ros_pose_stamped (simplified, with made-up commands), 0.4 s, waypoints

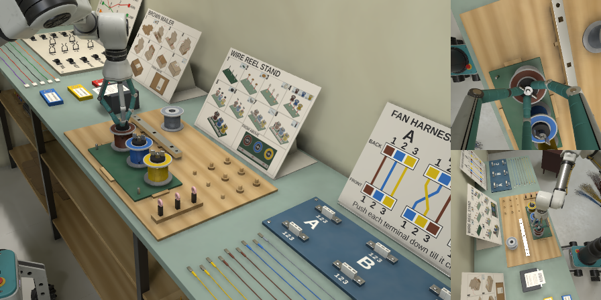R 531 -61 108, 0 0 -100, 83 -55 0, 15, tips 0 -11 197, 21 5 200, -7 7 197. Base. Camera 295 -1312 747, 37 78 -50, 91 -40 5
pose: {position: {x: 0.5311, y: -0.0612, z: 0.1083}, orientation: {x: -0.881, y: -0.474, z: 0.001, w: 0.001}}
gripper: {position: 0.0149}
thumb: {thumb_x: 0.0000, thumb_y: -0.0109, thumb_z: 0.1968}
index: {index_x: 0.0206, index_y: 0.0050, index_z: 0.2000}
middle: {middle_x: -0.0068, middle_y: 0.0065, middle_z: 0.1968}
base: {forward: 0.0000, left: 0.0000, turn_left: 0.000}

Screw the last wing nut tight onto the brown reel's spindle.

pose: {position: {x: 0.5350, y: -0.0556, z: 0.1080}, orientation: {x: -0.758, y: -0.652, z: 0.002, w: 0.001}}
gripper: {position: 0.0176}
thumb: {thumb_x: 0.0000, thumb_y: -0.0190, thumb_z: 0.1994}
index: {index_x: 0.0123, index_y: 0.0073, index_z: 0.2000}
middle: {middle_x: -0.0108, middle_y: 0.0065, middle_z: 0.1998}
base: {forward: 0.0000, left: -0.0001, turn_left: 0.000}
